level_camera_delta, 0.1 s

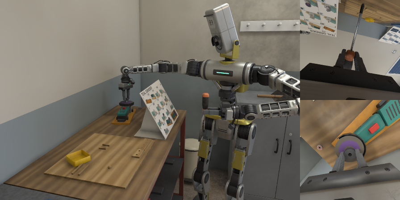R -183 464 1719, 0 100 0, -56 0 -83, 33. L 266 368 1105, -99 0 16, -16 0 -99, 26. Base. Camera 584, 0 27 96, 100 1 0

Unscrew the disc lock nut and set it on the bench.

R501491473500511500467 L500500500500500500475 B500500500
